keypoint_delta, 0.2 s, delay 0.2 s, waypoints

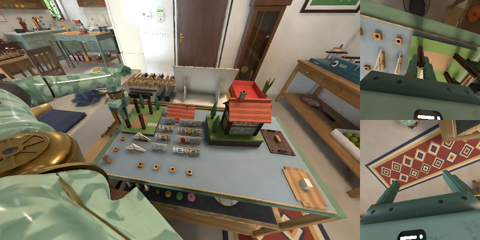R 477 295 -274, 1 100 0, 35 0 94, 110. L -297 418 499, 0 100 0, 14 0 99, 16. Base. Head 39 42. Camera 539, 0 67 74, 100 0 0

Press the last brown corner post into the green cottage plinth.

R501500499498501502498500502 L500498500502500513499500487 B500500500 E498500
